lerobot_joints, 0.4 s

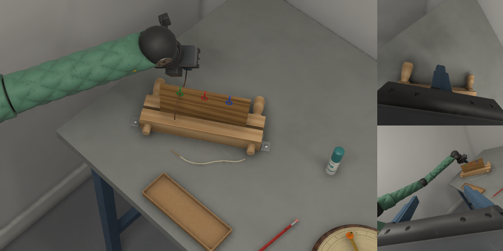R joints 26 38 -4 131 -79 67 -1, 613 -167 1210, 22 96 -18, 89 -27 -37, 110. L joints 62 39 -52 70 -135 70 65, 1062 434 932, 53 11 -84, 59 -76 28, 0. Torso joints 696. Camera 386 -317 2165, 38 41 -83, 77 -64 3
{"right_j1.pos": 26.3, "right_j2.pos": 37.6, "right_j3.pos": -3.8, "right_j4.pos": 130.9, "right_j5.pos": -79.4, "right_j6.pos": 67.0, "right_j7.pos": -0.6, "right_grip.pos": 100, "left_j1.pos": 61.7, "left_j2.pos": 39.1, "left_j3.pos": -52.5, "left_j4.pos": 69.6, "left_j5.pos": -135.2, "left_j6.pos": 70.4, "left_j7.pos": 65.3, "left_grip.pos": 0, "t1.pos": 695.7}

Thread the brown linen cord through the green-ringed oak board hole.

{"right_j1.pos": 26.3, "right_j2.pos": 37.6, "right_j3.pos": -3.8, "right_j4.pos": 130.9, "right_j5.pos": -79.4, "right_j6.pos": 67.0, "right_j7.pos": -0.6, "right_grip.pos": 100, "left_j1.pos": 61.7, "left_j2.pos": 39.1, "left_j3.pos": -52.5, "left_j4.pos": 69.6, "left_j5.pos": -135.2, "left_j6.pos": 70.5, "left_j7.pos": 65.3, "left_grip.pos": 1, "t1.pos": 695.7}
